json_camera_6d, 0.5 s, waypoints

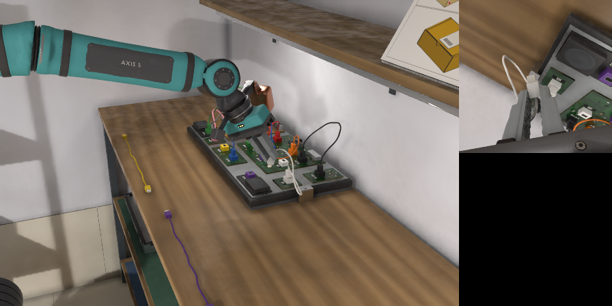R 95 5 1159, 55 75 36, -71 20 67, 13. Base. Camera 616, -1 -91 -41
{"arm": {"position": [0.095, 0.005, 1.159], "rotation": [-0.436, 0.627, -0.646, -0.714, 0.196, 0.672], "gripper": 0.013}, "base": [0.000, 0.000, 0.000]}

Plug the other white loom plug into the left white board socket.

{"arm": {"position": [0.144, -0.056, 1.264], "rotation": [-0.554, 0.830, -0.056, -0.434, -0.230, 0.871], "gripper": 0.000}, "base": [0.000, 0.000, 0.000]}
